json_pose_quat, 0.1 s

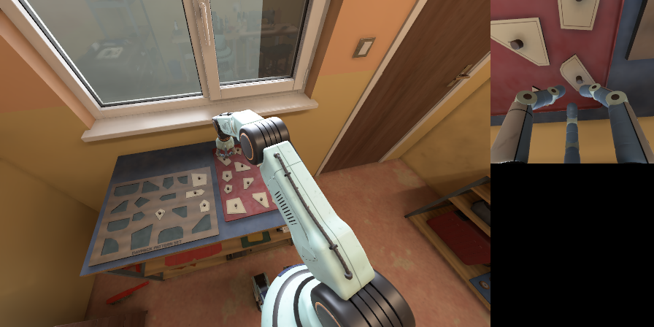R 678 162 63, 19 1 -98, 55 83 11, 27, tips 0 -21 147, 19 11 147, -19 11 146. Base. Head -13 52. Camera 45 193 754, 61 -14 -78, -22 -98 0
{"arm": {"position": [0.678, 0.162, 0.063], "rotation": [0.093, 0.289, 0.952, 0.032], "gripper": 0.027, "thumb": [0.000, -0.021, 0.147], "index": [0.019, 0.011, 0.147], "middle": [-0.019, 0.011, 0.146]}, "base": [0.000, 0.000, 0.000], "head": [-0.222, 0.900]}

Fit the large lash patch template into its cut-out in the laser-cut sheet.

{"arm": {"position": [0.709, 0.116, 0.061], "rotation": [0.098, 0.275, 0.956, 0.038], "index": [0.018, 0.011, 0.147], "middle": [-0.019, 0.010, 0.146]}, "head": [-0.222, 0.898]}
